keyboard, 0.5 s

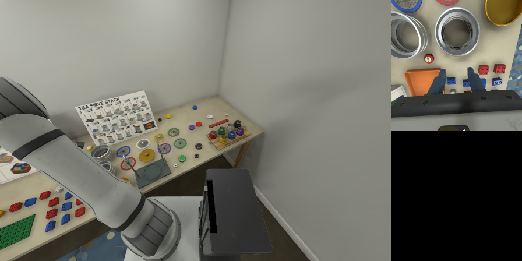R -588 606 319, 1 100 -1, 51 -1 -86, 44. Base. Head -90 46. Camera 738, 0 72 70, 100 0 0

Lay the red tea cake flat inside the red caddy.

> a50 f31 w65 q13
